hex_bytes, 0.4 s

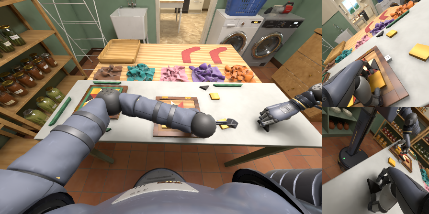R 533 494 254, 0 100 -1, -97 0 -25, 22, tips 16 21 106, 17 72 108, 6 43 74, -10 41 66, -21 39 59. L 152 475 251, 7 100 1, -3 1 -100, 28, tips 16 -18 107, 16 -76 108, 6 -44 63, -10 -42 56, -22 -41 51. Camera 502, 0 80 60, 100 0 0

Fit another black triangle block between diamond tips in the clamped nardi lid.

7FF7FF810800800800DB580282380080A7B88008008008008008008008008008007DB7E683D800800800DF580482C80C7F97CE80D800800800800800800800800800
